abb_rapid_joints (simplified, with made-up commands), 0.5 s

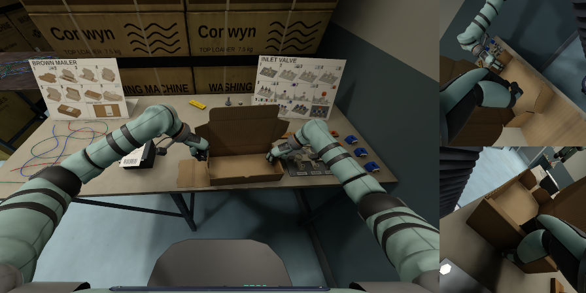R joints 33 37 -22 74 111 -101 -45, 472 -235 901, 0 0 -100, -4 100 0, 4, tips 12 30 104, 18 46 105, 4 47 105. L joints 47 40 -43 104 105 -86 -7, 420 66 1011, 1 0 -100, -3 100 0, 0, tips 29 -54 85, 17 -35 53, 5 -33 54. Torso joints 355. Base. Head 0 49. Camera 87 0 1481, 63 0 -77, 0 -100 0
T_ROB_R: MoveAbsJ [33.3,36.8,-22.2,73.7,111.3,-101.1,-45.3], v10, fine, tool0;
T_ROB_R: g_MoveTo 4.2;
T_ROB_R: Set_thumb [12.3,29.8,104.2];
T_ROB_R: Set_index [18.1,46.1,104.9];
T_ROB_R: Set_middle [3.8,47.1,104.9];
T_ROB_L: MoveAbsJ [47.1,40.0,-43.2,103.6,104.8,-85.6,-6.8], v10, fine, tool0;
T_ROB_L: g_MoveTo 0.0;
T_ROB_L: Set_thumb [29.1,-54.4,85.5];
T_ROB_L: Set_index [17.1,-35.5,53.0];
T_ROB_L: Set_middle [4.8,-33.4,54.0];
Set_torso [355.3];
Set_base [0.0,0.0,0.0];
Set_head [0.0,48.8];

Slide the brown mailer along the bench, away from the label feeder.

T_ROB_R: MoveAbsJ [32.9,37.9,-21.5,73.1,112.0,-101.3,-46.0], v30, fine, tool0;
T_ROB_R: g_MoveTo 0.0;
T_ROB_R: Set_thumb [14.5,48.7,97.0];
T_ROB_R: Set_index [17.0,35.2,100.1];
T_ROB_R: Set_middle [3.5,40.7,101.9];
T_ROB_L: Set_thumb [28.9,-54.7,85.2];
T_ROB_L: Set_index [17.1,-35.7,53.3];
T_ROB_L: Set_middle [4.7,-33.5,54.2];
Set_base [-0.1,0.0,0.0];
